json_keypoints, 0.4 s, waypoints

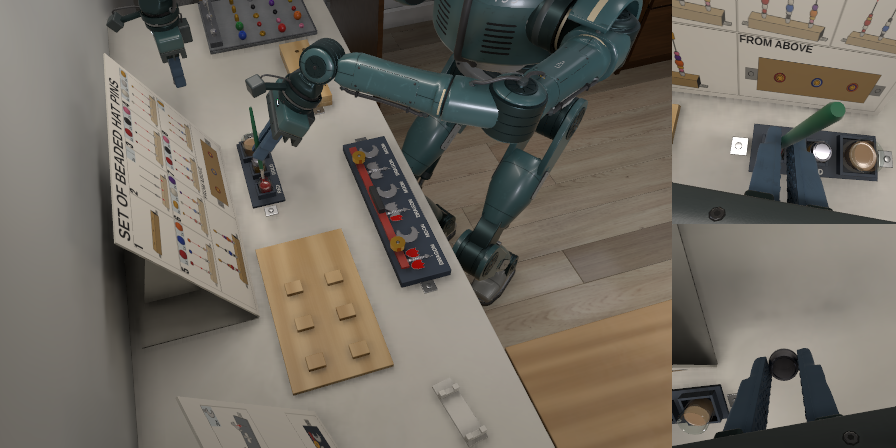R 564 -390 118, 1 0 -100, -41 -91 0, 24. L 591 -106 117, 47 -34 -81, -58 -81 0, 7. Base. Camera 1025 535 843, -43 -45 -78, -70 72 -3
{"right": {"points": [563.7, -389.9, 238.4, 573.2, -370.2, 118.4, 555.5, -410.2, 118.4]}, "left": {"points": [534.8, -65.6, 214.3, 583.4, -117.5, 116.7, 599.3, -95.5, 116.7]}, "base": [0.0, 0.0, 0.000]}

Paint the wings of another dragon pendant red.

{"right": {"points": [563.5, -390.0, 238.3, 571.7, -373.2, 118.3, 556.5, -407.4, 118.3]}, "left": {"points": [534.7, -65.7, 220.0, 585.2, -114.9, 122.4, 597.2, -98.3, 122.4]}, "base": [0.0, 0.2, 0.000]}
